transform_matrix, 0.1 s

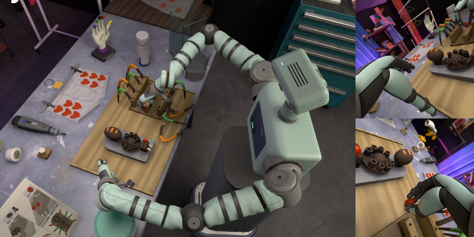R 523 -208 1106, 1 0 -100, 98 19 1, 10, tips 13 27 104, 20 49 105, 6 50 105. L 635 125 1126, -5 -40 -92, -62 73 -28, 81, tips 13 10 103, 18 -89 104, 3 -90 105. Base. Camera 401 546 2173, -2 -55 -83, -100 -3 5
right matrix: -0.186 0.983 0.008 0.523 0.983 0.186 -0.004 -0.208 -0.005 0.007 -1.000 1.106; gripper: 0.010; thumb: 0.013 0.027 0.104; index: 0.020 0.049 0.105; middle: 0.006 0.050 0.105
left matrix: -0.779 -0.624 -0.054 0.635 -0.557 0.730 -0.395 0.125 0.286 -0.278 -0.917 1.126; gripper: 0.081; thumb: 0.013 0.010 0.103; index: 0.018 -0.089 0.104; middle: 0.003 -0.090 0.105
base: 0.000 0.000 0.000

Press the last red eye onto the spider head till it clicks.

right matrix: -0.187 0.982 0.009 0.524 0.982 0.187 -0.002 -0.144 -0.003 0.008 -1.000 1.116; gripper: 0.000; thumb: 0.014 0.037 0.101; index: 0.019 0.043 0.103; middle: 0.005 0.046 0.103
left matrix: -0.780 -0.624 -0.054 0.635 -0.557 0.730 -0.397 0.126 0.287 -0.279 -0.916 1.126
